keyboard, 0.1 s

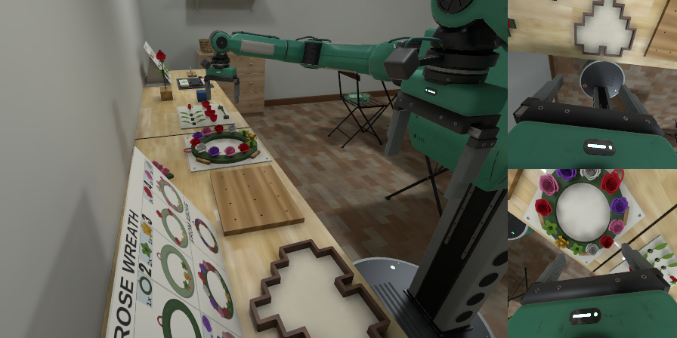R -122 322 1096, 0 100 0, -94 0 33, 110. L 237 194 340, 0 100 0, -22 0 98, 110. Camera 520, 0 51 86, 100 -1 0

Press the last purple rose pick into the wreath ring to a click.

esc
